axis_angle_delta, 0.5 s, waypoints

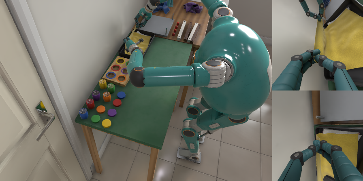R 619 -315 101, 48 1 -88, -88 -1 -48, 0, tips 0 -1 144, 12 -4 144, -12 2 147. L 621 -112 97, 55 -77 -33, -51 0 -86, 0, tips 0 -2 141, 12 -1 145, -12 -3 146. Base. Camera 181 1010 1009, 21 -62 -76, -94 -33 1

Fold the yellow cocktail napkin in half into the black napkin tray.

right position: -3.0 -0.1 -2.0; rotation: 0.03 -1.00 0.09 0.8; thumb: 0.0 2.9 -2.1; index: 0.0 -1.9 -1.3; middle: 0.0 -2.6 -1.6
left position: -3.0 0.2 -0.8; rotation: -0.15 -0.49 0.86 0.3; thumb: 0.0 -2.1 -1.6; index: 0.0 2.0 -1.2; middle: 0.0 2.2 -1.4
base: 0.0 0.0 0.0
